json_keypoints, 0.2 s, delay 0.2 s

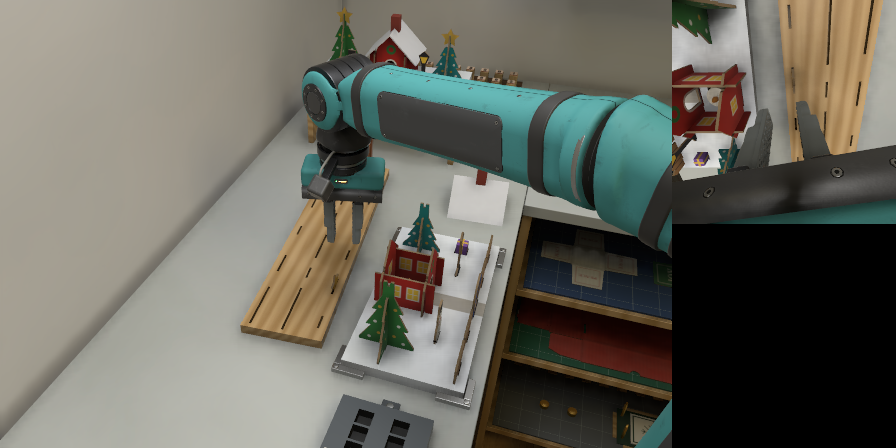R 520 -20 940, 0 0 -100, 74 68 0, 26. Camera -29 444 1497, 62 -51 -60, -64 -77 -1
{"arm": {"points": [519.9, -20.1, 1060.2, 502.8, -35.6, 940.2, 536.5, -4.5, 940.1]}}

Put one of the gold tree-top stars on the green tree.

{"arm": {"points": [528.3, -7.6, 1011.3, 509.0, -20.5, 891.4, 546.7, 5.5, 891.2]}}
